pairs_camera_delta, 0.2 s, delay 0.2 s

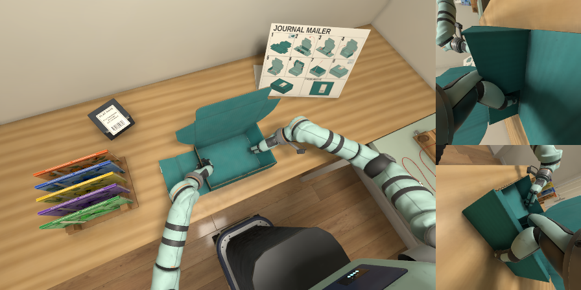R 175 15 821, -17 15 97, -92 33 -21, 39, tips 13 13 104, 17 65 105, 4 63 105. L -67 75 777, -32 -36 88, -93 31 -22, 0, tips 12 -32 104, 19 -41 105, 2 -42 105. Base. Camera 774, 9 -37 -93

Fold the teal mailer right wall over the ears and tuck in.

R: position x=+2 y=+0 z=+3 rotation rx=+0.0 ry=+3.3 rz=-0.3 grip=-23 thumb thumb_x=+0 thumb_y=+8 thumb_z=-1 index index_x=+0 index_y=-7 index_z=-1 middle middle_x=+0 middle_y=-3 middle_z=-1 | L: position x=-2 y=+1 z=+5 rotation rx=+1.0 ry=-0.3 rz=+0.3 thumb thumb_x=+6 thumb_y=-29 thumb_z=-15 index index_x=-4 index_y=+19 index_z=-10 middle middle_x=+2 middle_y=+6 middle_z=-4 | base forward=+0 left=+0 turn_left=+0.0
